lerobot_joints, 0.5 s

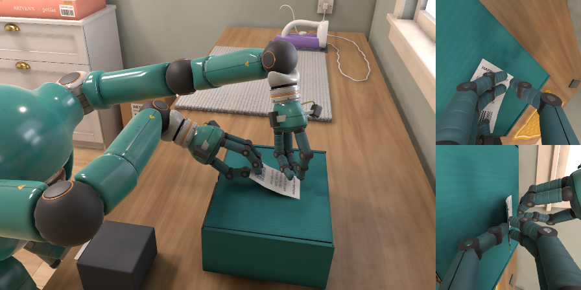R joints 135 44 -77 108 38 -91 91, 651 23 913, 90 4 -44, 44 2 90, 0, tips 0 -6 145, 12 7 146, -12 7 146. L joints 136 36 -57 39 -90 87 -17, 739 25 918, 26 -37 -89, 56 -69 46, 3, tips 0 11 145, 12 -10 146, -12 -10 146. Torso joints 233. Base. Camera 733 -637 1382, -20 83 -53, 97 23 0
{"right_j1.pos": 134.6, "right_j2.pos": 44.2, "right_j3.pos": -77.0, "right_j4.pos": 107.6, "right_j5.pos": 38.5, "right_j6.pos": -90.7, "right_j7.pos": 90.6, "right_grip.pos": 0, "right_thumb_x.pos": 0.0, "right_thumb_y.pos": -6.1, "right_thumb_z.pos": 144.6, "right_index_x.pos": 11.5, "right_index_y.pos": 6.6, "right_index_z.pos": 146.3, "right_middle_x.pos": -11.5, "right_middle_y.pos": 6.6, "right_middle_z.pos": 146.0, "left_j1.pos": 135.6, "left_j2.pos": 35.8, "left_j3.pos": -57.2, "left_j4.pos": 38.9, "left_j5.pos": -90.1, "left_j6.pos": 87.4, "left_j7.pos": -16.9, "left_grip.pos": 3, "left_thumb_x.pos": 0.0, "left_thumb_y.pos": 10.5, "left_thumb_z.pos": 145.1, "left_index_x.pos": 11.5, "left_index_y.pos": -9.7, "left_index_z.pos": 146.4, "left_middle_x.pos": -11.5, "left_middle_y.pos": -10.1, "left_middle_z.pos": 146.2, "t1.pos": 233.0, "forward.pos": 0.0, "left.pos": 0.0, "turn_left.pos": 0.0}

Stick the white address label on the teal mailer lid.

{"right_j1.pos": 134.6, "right_j2.pos": 44.2, "right_j3.pos": -76.8, "right_j4.pos": 107.5, "right_j5.pos": 39.0, "right_j6.pos": -90.7, "right_j7.pos": 90.4, "right_grip.pos": 0, "right_thumb_x.pos": 0.0, "right_thumb_y.pos": 4.6, "right_thumb_z.pos": 139.3, "right_index_x.pos": 11.5, "right_index_y.pos": -1.8, "right_index_z.pos": 142.7, "right_middle_x.pos": -11.5, "right_middle_y.pos": -2.2, "right_middle_z.pos": 142.1, "left_j1.pos": 135.3, "left_j2.pos": 35.8, "left_j3.pos": -57.2, "left_j4.pos": 39.5, "left_j5.pos": -90.2, "left_j6.pos": 87.1, "left_j7.pos": -16.4, "left_grip.pos": 3, "left_thumb_x.pos": 0.0, "left_thumb_y.pos": 10.8, "left_thumb_z.pos": 145.2, "left_index_x.pos": 11.5, "left_index_y.pos": -10.0, "left_index_z.pos": 146.5, "left_middle_x.pos": -11.5, "left_middle_y.pos": -10.4, "left_middle_z.pos": 146.3, "t1.pos": 233.0, "forward.pos": 0.0, "left.pos": 0.0, "turn_left.pos": 0.0}
